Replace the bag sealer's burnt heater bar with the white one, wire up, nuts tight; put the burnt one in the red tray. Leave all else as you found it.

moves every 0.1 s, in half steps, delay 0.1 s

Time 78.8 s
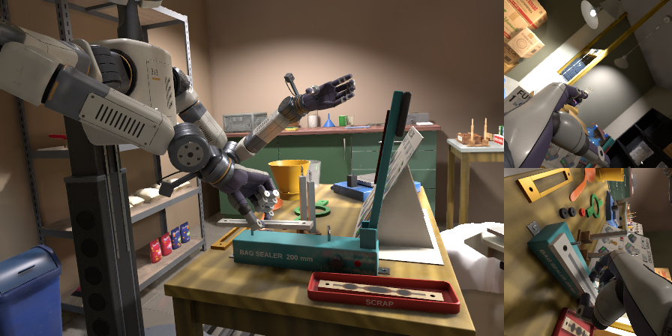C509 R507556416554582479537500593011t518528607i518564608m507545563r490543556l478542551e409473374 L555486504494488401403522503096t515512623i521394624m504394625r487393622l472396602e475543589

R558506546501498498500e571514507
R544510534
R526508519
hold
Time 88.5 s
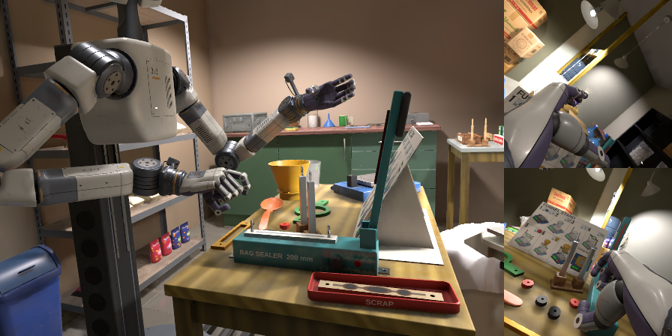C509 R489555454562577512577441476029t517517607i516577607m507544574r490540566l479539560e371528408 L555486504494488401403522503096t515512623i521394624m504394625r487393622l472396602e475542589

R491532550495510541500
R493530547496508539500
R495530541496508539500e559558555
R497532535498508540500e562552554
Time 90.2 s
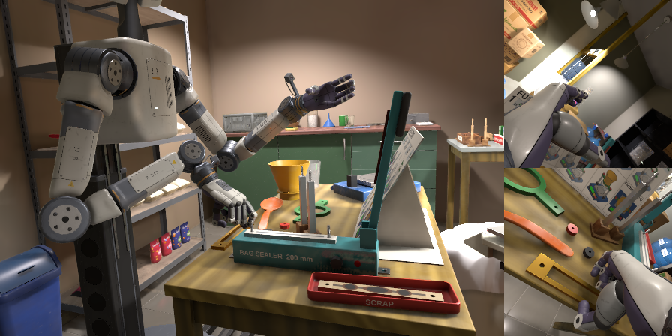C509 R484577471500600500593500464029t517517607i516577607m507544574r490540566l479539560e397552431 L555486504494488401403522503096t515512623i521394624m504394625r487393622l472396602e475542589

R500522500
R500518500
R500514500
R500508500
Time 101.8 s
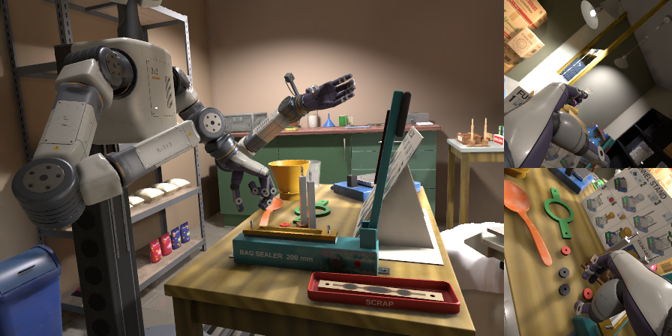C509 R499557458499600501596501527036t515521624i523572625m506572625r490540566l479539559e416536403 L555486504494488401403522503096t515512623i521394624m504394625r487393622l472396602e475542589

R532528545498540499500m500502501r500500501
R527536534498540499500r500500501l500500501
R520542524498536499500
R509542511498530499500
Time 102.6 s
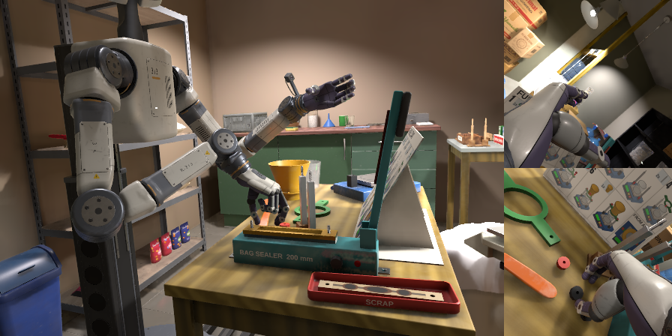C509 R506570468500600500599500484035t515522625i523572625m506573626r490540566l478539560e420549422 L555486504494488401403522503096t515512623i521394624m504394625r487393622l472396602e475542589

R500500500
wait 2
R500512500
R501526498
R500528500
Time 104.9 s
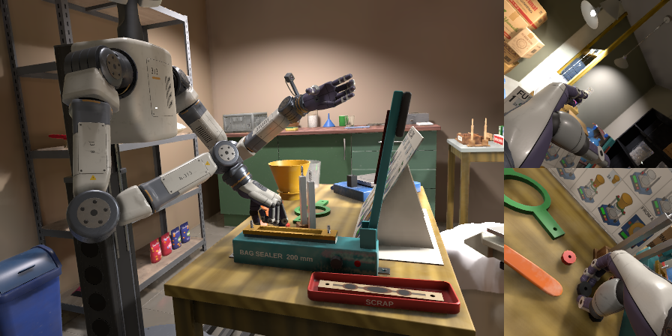C509 R506577468500600500599500484020t515530624i524565625m507565625r490540564l479539558e417549423 L555486504494488401403522503096t515512623i521394624m504394625r487393622l472396602e475542589

R500498500i499493498m499492497r500500497l501500497
R500494500r500500497
R500484500r500500497l500500498
R500472500r500500497l500500498
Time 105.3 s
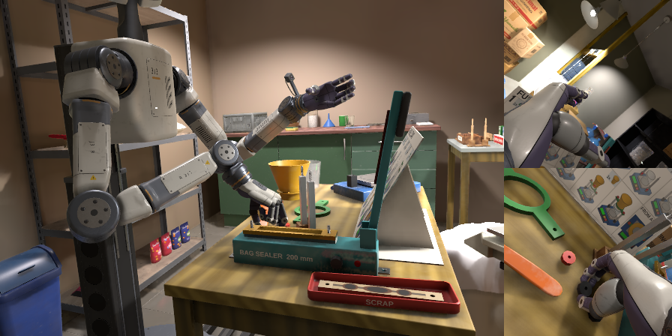C509 R506576468500600500599500484019t515530624i524564625m506564625r491540561l480539555e417549423 L555486504494488401403522503096t515512623i521394624m504394625r487393622l472396602e475542589

R499464494500496500500
R497462483500486500500
R495456469500476500500r499501498l500501499
R493446455500468500500
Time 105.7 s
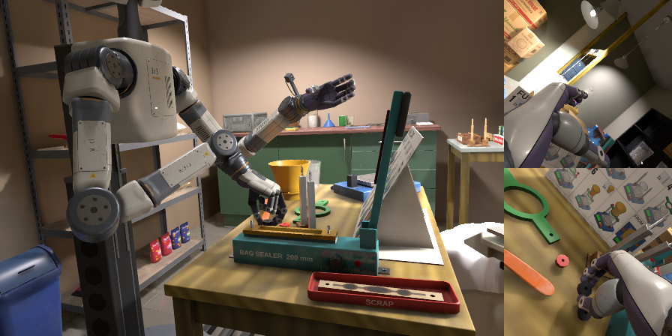C509 R506568464500600500600500494019t515530624i524564625m506564625r490540558l479539553e419546417 L555486504494488401403522503096t515512623i521394624m504394625r487393622l472396602e475542589

R487440449500462500500
R480444446500460500500r500502499l500501499
R470452442502460501500
R461460438502460501500
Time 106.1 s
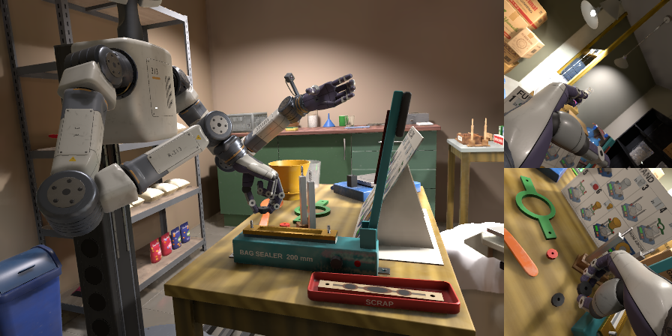C509 R503557455500600500598500518019t515530624i524564625m506564625r490542557l478541551e417538404 L555486504494488401403522503096t515512623i521394624m504394625r487393622l472396602e475542589

R458466438500460500500
R464470440500460500500
R486474443502460501500
R516482447502460501500
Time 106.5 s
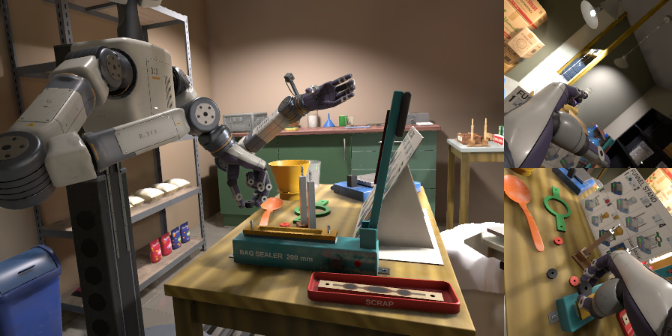C509 R495550442500600499589500546019t515530624i524564625m506564625r490542556l478541551e407519388 L555486504494488401403522503096t515512623i521394624m504394625r487393622l472396602e475542589

R543490450502462501500
R561494450500462500500
R570496454500460500500
R572498455500460500500
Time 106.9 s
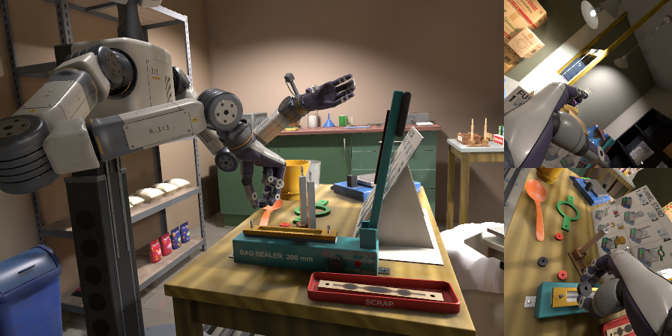C509 R507548430500600500570500571019t515530624i524564625m506564625r490542556l478541551e416513385 L555486504494488401403522503096t515512623i521394624m504394625r487393622l472396602e475542589

R574500459500460500500
R577502464498460499500
R578506470498460499500
R578508474498460499500
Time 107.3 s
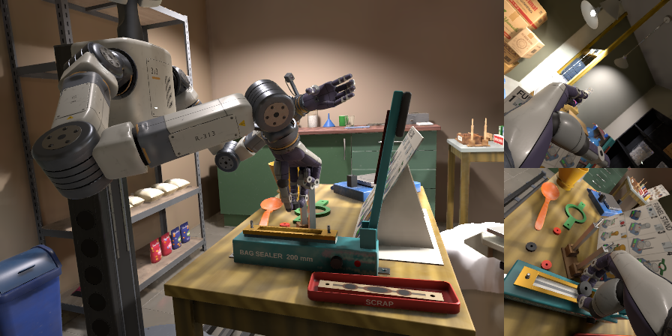C509 R521548423500600500550500587019t515530624i524564625m506564625r490542556l478541551e430516389 L555486504494488401403522503096t515512623i521394624m504394625r487393622l472396602e475542589

R571508480500464500500
R559506483500472500500
R538504488498482499500
R517502493498490499500
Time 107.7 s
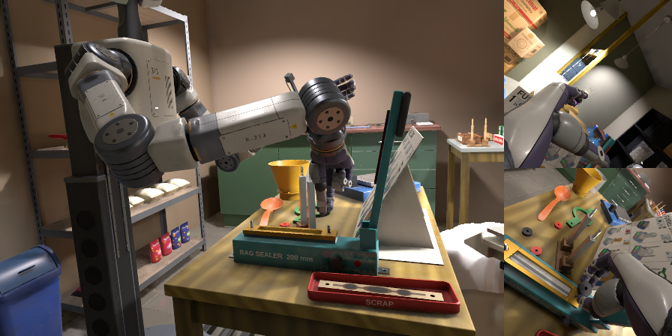C509 R534549419500600501528499596019t515530624i524564625m506564625r490542556l478541551e450515396 L555486504494488401403522503096t515512623i521394624m504394625r487393622l472396602e475542589

hold
hold
hold
hold
R498512499
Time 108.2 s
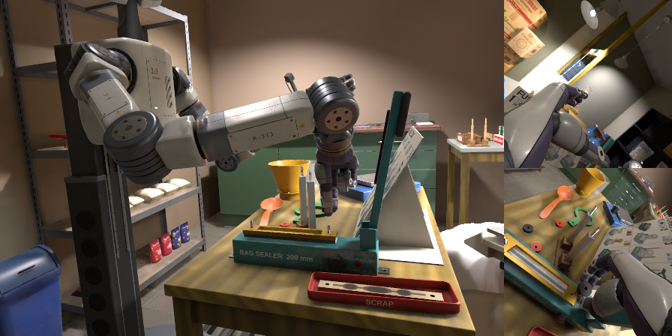C509 R536549419500600500526500597019t515530624i524564625m506564625r490542556l478541551e453514398 L555486504494488401403522503096t515512623i521394624m504394625r487393622l472396602e475542589

R498524499
R497528500
R500520500
R500516500
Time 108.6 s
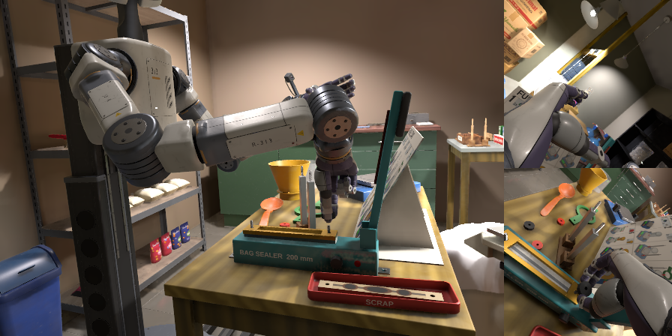C509 R535553419500600500526500597019t515530624i524564625m506564625r490542556l478541551e453515398 L555486504494488401403522503096t515512623i521394624m504394625r487393622l472396602e475542589

R500514500
R499514502
R500514500
R500514500
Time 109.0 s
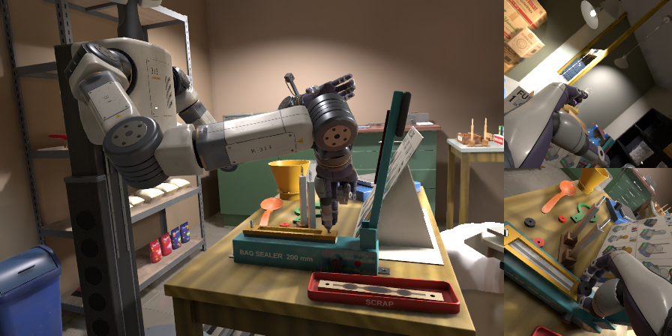C509 R535556419500600500526500597019t515530624i524564625m506564625r490542556l478541551e453516399 L555486504494488401403522503096t515512623i521394624m504394625r487393622l472396602e475542589

R500512500500508500500
R500508500499544502500t501513497i498492498r500501499l500501500
R500504500499582502500
R497500500498602499500
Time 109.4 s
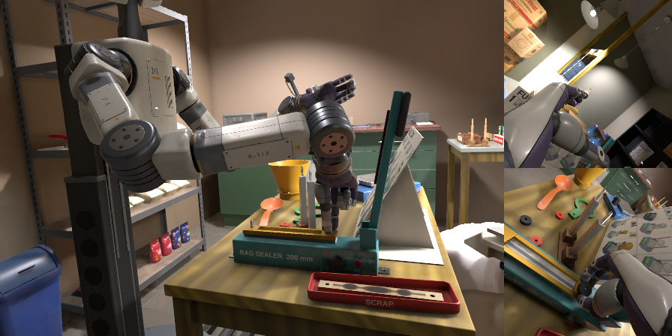C509 R535559419499600500538500593019t515530624i524564625m506564625r490542556l478541551e450518398 L555486504494488401403522503096t515512623i521394624m504394625r487393622l472396602e475542589

R497500500500604497500
R500502500501604498500
R502502501501600498500
R502500501500570500500
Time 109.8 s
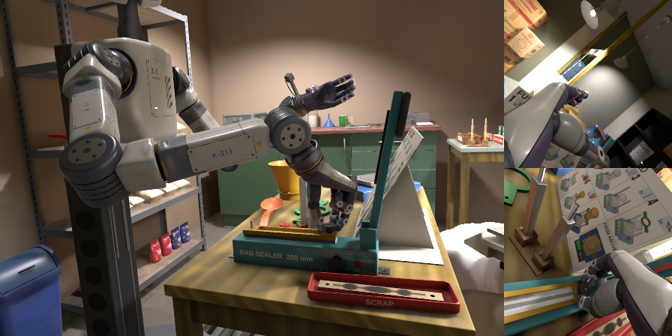C509 R535559419500600500590500544019t515530624i523564625m506564625r490543556l478542551e435522394 L555486504494488401403522503096t515512623i521394624m504394625r487393622l472396602e475542589

R502500501500532500500
hold
R500500500
Rt502512496i499495498m501494498
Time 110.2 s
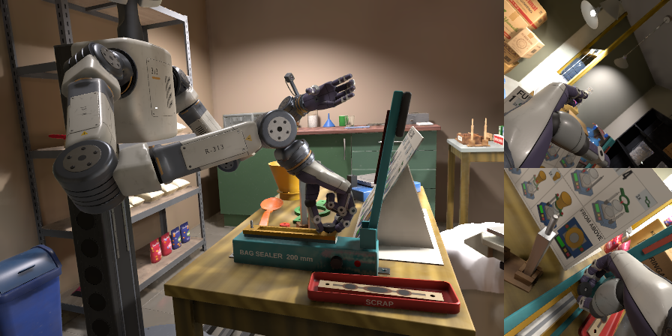C509 R535559419500600500599500514019t514529625i523563625m506564625r490543556l478542551e433524395 L555486504494488401403522503096t515512623i521394624m504394625r487393622l472396602e475542589

Rt501505499i500498499m500498499
R500500500500498500500t500499500i500501500m500501500
Rt500497500i500503500m499503500
R500500500500498500500t500496500i500504500m500504500
R500500500500498500500t500492500i500508500m500507500r500498504l501498502
Rt501495500i500505501r500499504l501498503
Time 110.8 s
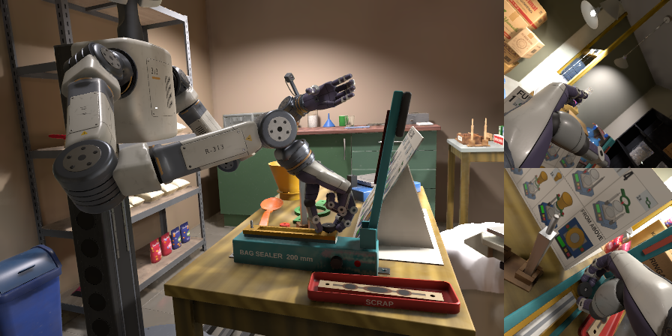C509 R535559419500600500599500515027t514525625i523567625m506568625r490543556l478542551e433524395 L555486504494488401403522503096t515512623i521394624m504394625r487393622l472396602e475542589

R494500498r500498507l501498506
R486500495500502500500
R487500483500504500500r500500503l500499503
R492500470r500500502l500500502
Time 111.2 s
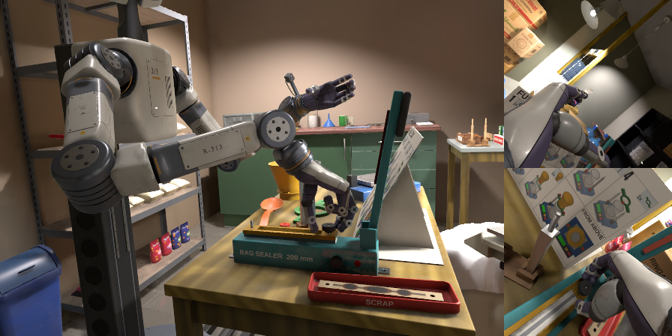C509 R534559419500600500599500515036t515521624i523572626m506572625r490541563l479539557e432524394 L555486504494488401403522503096t515512623i521394624m504394625r487393622l472396602e475542589

R488502465i500499499r500500502l500500502
R477502471i500497499
R467502488i500496499r500500501
R462500505
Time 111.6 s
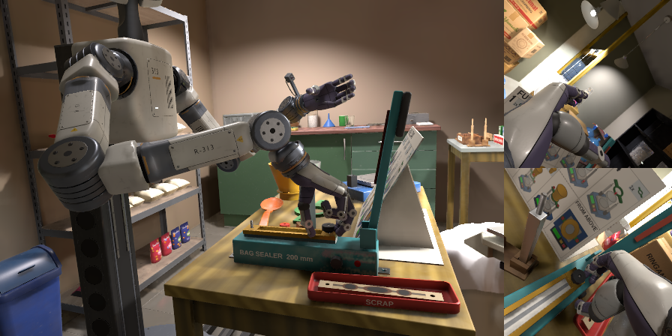C509 R532559413500600500599500514038t515521624i524576626m506572625r490541565l479539559e428522392 L555486504494488401403522503096t515512623i521394624m504394625r487393622l472396602e475542589

R470500525i500494499
R481500540i501496499
R492502546
R500502544i502503501
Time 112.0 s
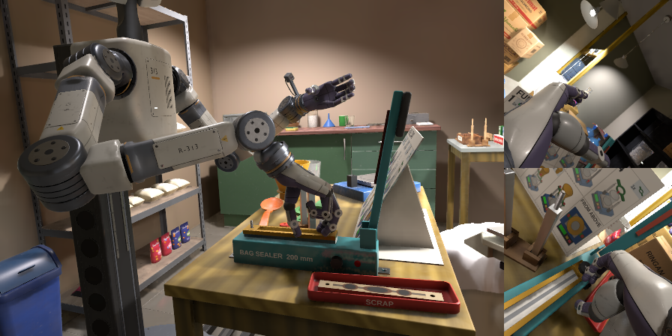C509 R525559415500600500599500513034t515521624i523567624m506572625r490541565l479539559e423521390 L555486504494488401403522503096t515512623i521394624m504394625r487393622l472396602e475542589

R513504544i501504501
R526504539i500503501m502510503
R538506520m502513504
R540508496m502515505
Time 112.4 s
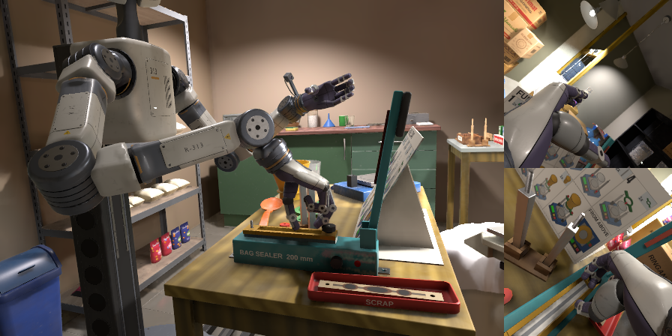C509 R526558423501600500599499513031t515521624i524571625m506562622r490541565l479539559e426524393 L554485504494488401403522503096t515512623i521394624m504394625r487393622l472396602e475542589

R533508472m501516505
R522506456m500511503
R509502460m499504500
R502498462m499498499
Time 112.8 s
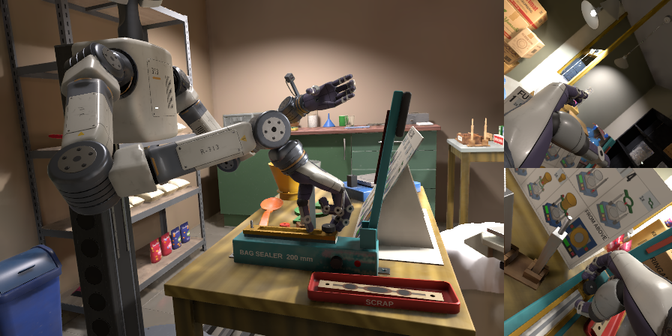C509 R533559420500600500599500514039t515521624i524572625m508579627r490541565l479539559e431524394 L555486504494488401403522503096t515512623i521394624m504394625r487393622l472396602e475542589

R490498466m499493499
R478500469m499493499
R466500485i499495499
R462500505m500498499
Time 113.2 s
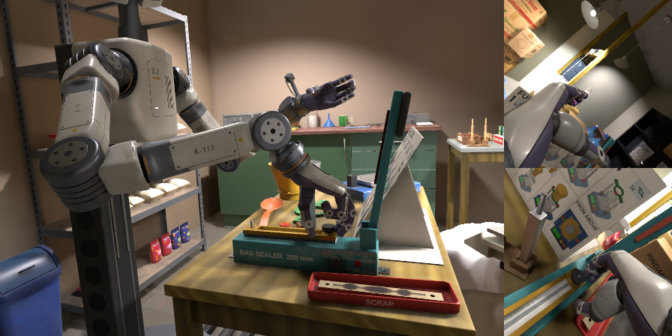C509 R532559413500600500599500514039t515521624i524576626m506574626r490541565l479539559e428522392 L555486504494488401403522503096t515512623i521394624m504394625r487393622l472396602e475542589

R469500527i500494499
R479500539i501496500
R492502546
R500502544i501503501
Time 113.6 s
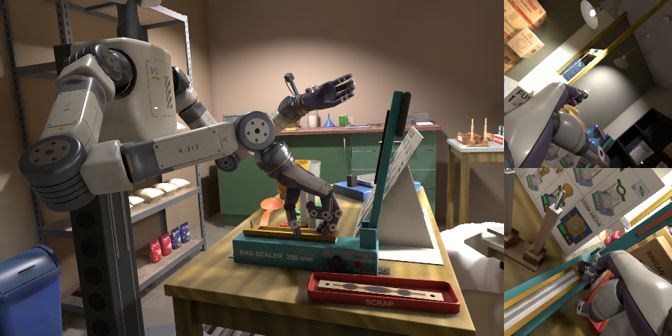C509 R525559415500600500599500513034t515521624i523567624m506572625r490541565l479539559e423521390 L555486504494488401403522503096t515512623i521394624m504394625r487393622l472396602e475542589

R513504544i501504500
R525506538i500503500m501508503
R536508518m501512504
R540508496m501515505
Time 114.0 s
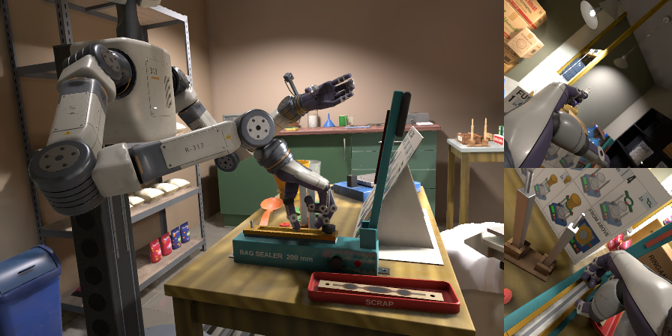C509 R527558424500600500599500514031t515521624i524571625m506562622r490541565l479539559e428525394 L554486504494487401403522503096t515512623i521394624m504394625r487393622l472396602e475542589

R533508472m501517505
R523506458m500514504
R517504470m499505501
R517498490m499497500
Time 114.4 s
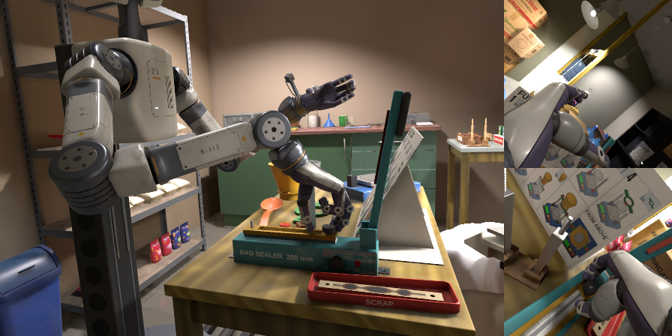C509 R533559420500600500599500514039t515521624i524572625m507578627r490541565l479539559e431524395 L555486504494488401403522503096t515512623i521394624m504394625r487393622l472396602e475543589

R515498503m499493498
Rm500493498
hold
hold
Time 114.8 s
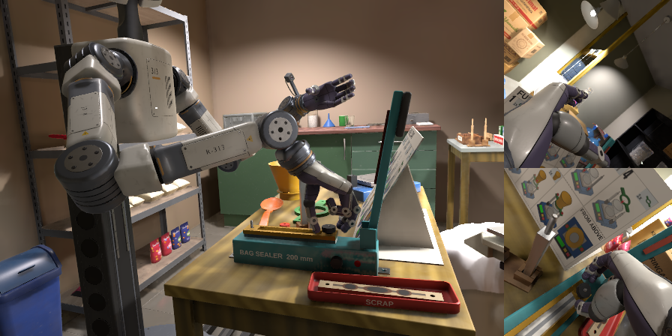C509 R536559419500600500599500514037t515521624i524572625m506574625r490541565l479539559e433524395 L555486504494488401403522503096t515512623i521394624m504394625r487393622l472396602e475542589

R498500499500458500500
R500502500500418500500
R502500497500398500500e540476496
R501500498500396500500
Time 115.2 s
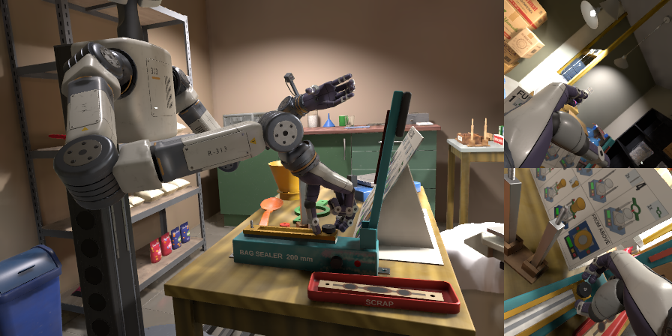C509 R535559419499600500592501540036t515521624i524572625m507573625r490541565l479539559e435521394 L555486504494488401403522503096t515512623i521394624m504394625r487393622l472396602e475542589

R502498501501394498500
R502498501501394498500
R500498503501426498500
R500498500500468500500
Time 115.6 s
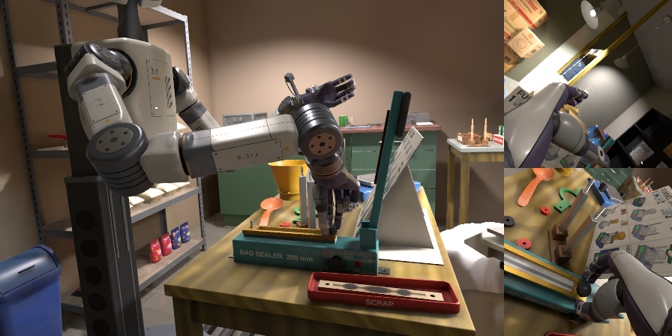C509 R536559419500600500540500592036t515521624i524572625m507573625r490541565l479539559e449517397 L555486504494488401403522503096t515512623i521394624m504394625r487393622l472396602e475543589

hold
R498500499500500500500
hold
Rt500503500i500497500m500497500
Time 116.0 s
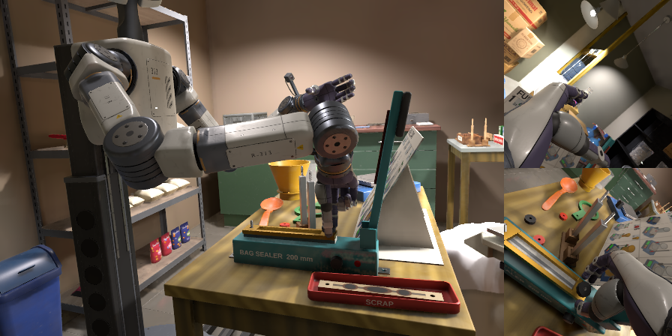C509 R535559419500600500526500597036t515521624i524572625m507573625r490541565l479539559e453516399 L555486504494488401403522503096t515512623i521394624m504394625r487393622l472396602e475543589

Rt500505500i500496500m500495500
Ri500496500
Rt500505500i500496500m500495500
Rt500505500i500496500m500495500
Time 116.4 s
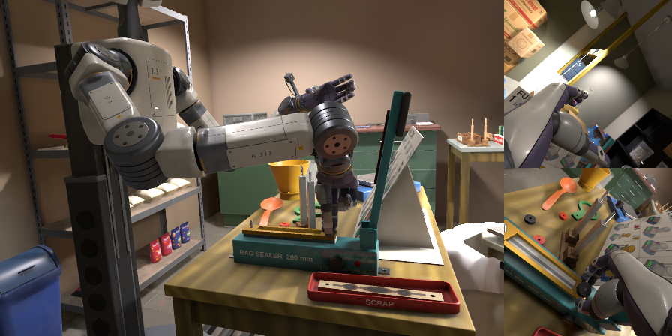C509 R536559419500600500526500597028t515525625i524568625m507568625r490541565l479539559e453516399 L555486504494488401403522503096t515512623i521394624m504394625r487393622l472396602e475543589

Rt500505500i500496500m500495500
Rt499500500i500495500m500495500
Rt500503499i500499500m500499500
Rt501513496i499495498m499495497r500500499l500500499
Rt502523493i499491497m499491496r500500497l501500497
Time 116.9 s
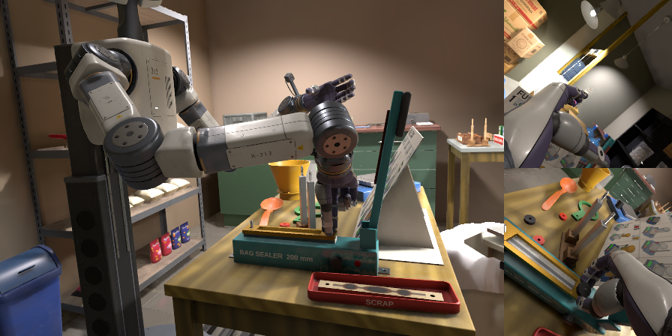C509 R536559419500600500526500597021t515527625i524564626m507563626r490541565l479539559e453516399 L555486504494488401403522503096t515512623i521394624m504394625r487393622l472396602e475543589

R500500500500502500500t502526491i498488496m499489495
R500500500500532500500r500500497l501501497
R500500500500570500500i498487496m500489495r500500497
R500500500500594500500t503525491l500500498
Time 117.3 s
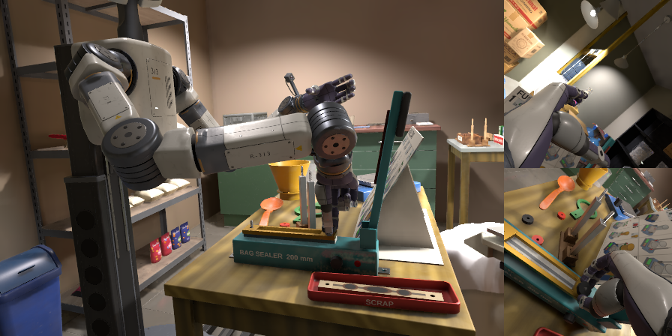C509 R536559419500600500534500594017t515530624i524564625m506562625r490541562l479539556e450517398 L555486504494488401403522503096t515512623i521394624m504394625r487393622l472396602e475543589

R500500500500598500500r500500497l500500498
R500500500500598500500
R502500501500598500500t504525491r499501497l500501498
R502500501500600500500e475528514
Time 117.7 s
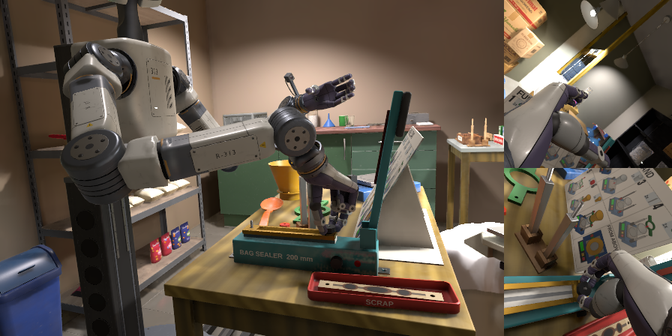C509 R535559419499600500586501551017t514530624i524563625m507562625r491541559l479540554e436520393 L555486504494488401403522503096t515512623i521394624m504394625r487393622l472396602e475543589

R502500501500600500500
R502500501500600500500r500501499l500501499
R503500500500600500500
R503500500500602500500
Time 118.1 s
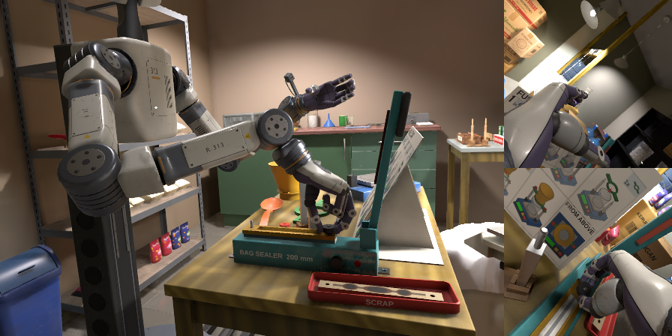C509 R535559419500600500599500483017t514530624i524563625m507562625r490542557l478541552e434527398 L555486504494488401403522503096t515512623i521394624m504394625r487393622l472396602e475542589

R503500500499598502500
R503500500499570502500t507526490i498489496r500501499
hold
R503500500499508502500
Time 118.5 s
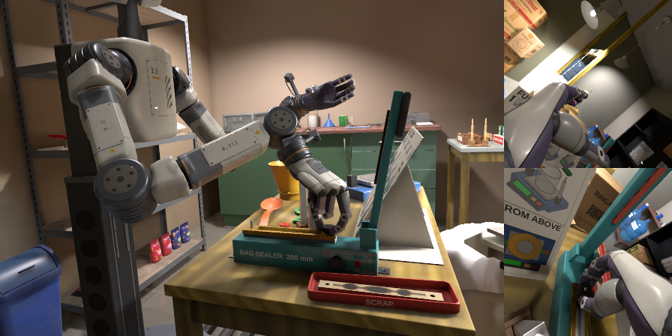C509 R535559419500600501569500428017t511530624i524562625m507562625r490542556l478541551e442535410 L555486504494488401403522503096t515512623i521394624m504394625r487393622l472396602e475542589

Rt510526491
Rt509523492i498492497m499490496
Rt504510498i499496499m500496499
R501500498500498500500t500499500i500501500m500501500
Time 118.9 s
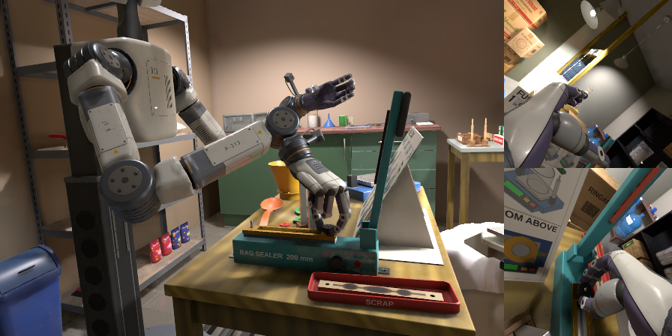C509 R535559419500600500567500426018t511530624i524562625m507562625r490543556l478541551e443535411 L555486504494488401403522503096t515512623i521394624m504394625r487393622l472396602e475542589

Rt500497500i500503500m500503500
R501500498500496503500t500496500i500505500m500505500
R501500498500470503500t502493500i500509500m500508500r500499504l500499502
R500502500499436502500t504494500i500507500l501498505
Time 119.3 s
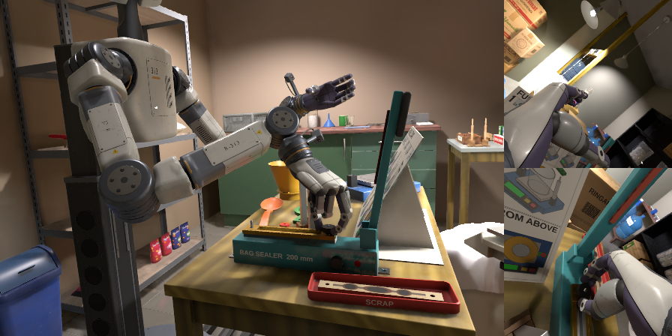C509 R536559419501600500568500427025t511526624i524565625m507566625r490543556l478541551e443535410 L555486504494488401403522503096t515512623i521394624m504394625r487393622l472396602e475542589

R498502499500414500500t503497500r500497504
R498500499502408501500t502500500r500499505l500499502
R498500499503436500500r500499505l500500502
R500500500501472498500r500501503
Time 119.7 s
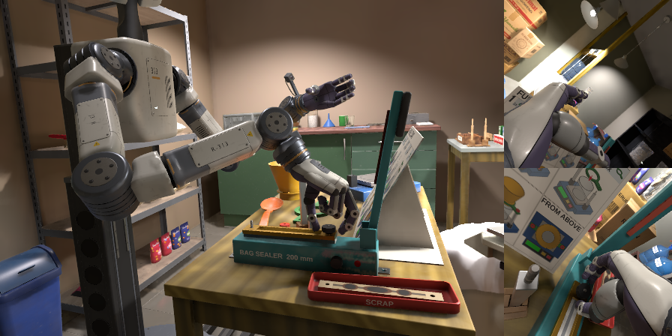C509 R536559419500600499596500472036t514521624i524572625m507572625r490540562l479539556e435529400 L555486504494488401403522503096t515512623i521394624m504394625r487393622l472396602e475542589

Rr500500502
Rl500500502
hold
Rr500500501
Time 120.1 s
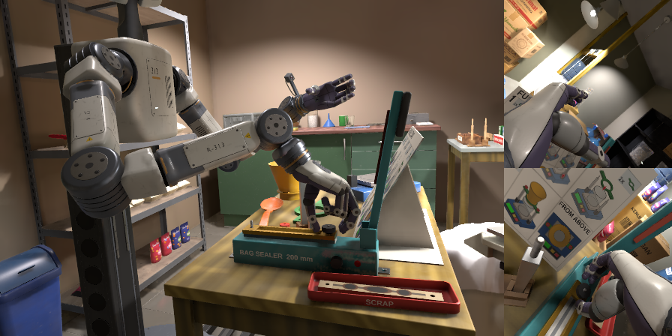C509 R536559419500600500599500484036t514521624i524572625m507572625r490540565l478539558e434527398 L555486504494488401403522503096t515512623i521394624m504394625r487393622l472396602e475542589

Rl501500501
R500502500
hold
hold
hold
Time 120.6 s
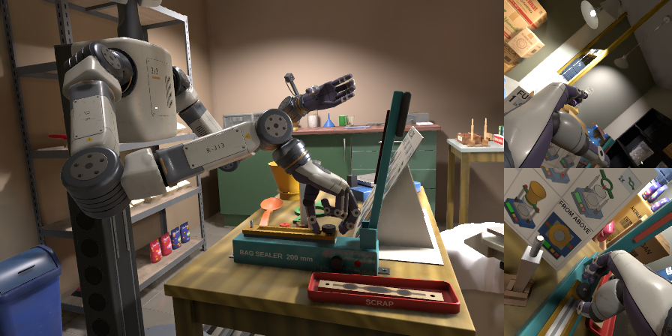C509 R536559419500600500599500484036t514521624i524572625m507572625r490540566l479539560e433528398 L555486504494488401403522503096t515512623i521394624m504394625r487393622l472396602e475542589

Rt501505500i500497500m500495500
hold
Rt500505500i500497500m500495500
Rt500504500i500497500m500495500
Rt500499500i500497501m500495500
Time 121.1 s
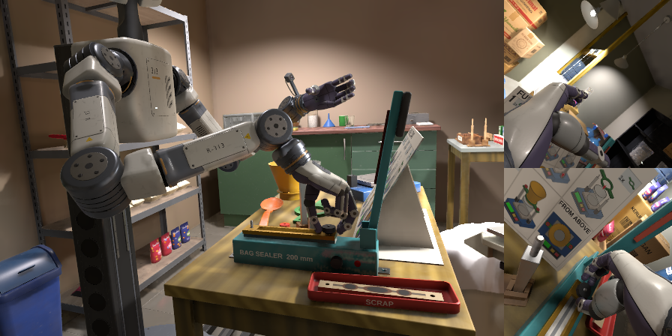C509 R536559419500600500599500484027t515526625i524569625m507566625r490540566l479539560e433528398 L555486504494488401403522503096t515512623i521394624m504394625r487393622l472396602e475542589

R500500500t500499500i500497501m500495501
Ri500496500m500495500
Ri500494500m499500500
Ri500494500
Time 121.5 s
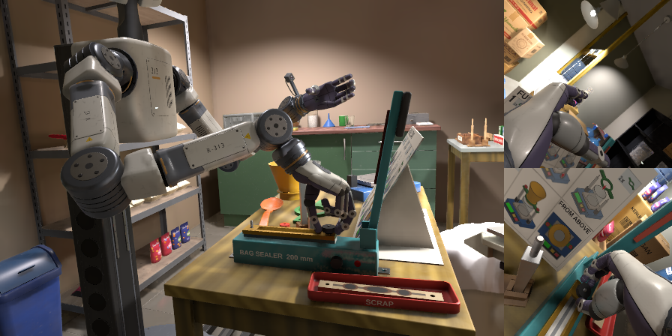C509 R536559419500600500599500484024t515525625i524564625m507562626r490540566l479539560e433528398 L555486504494488401403522503096t515512623i521394624m504394625r487393622l472396602e475542589

Ri500494500
Rt501511498i499495498m500494498r500500499l500500499
Rt502521494i498491496m500489496r500500497l500500497
Rt502525492i498488495m500487495
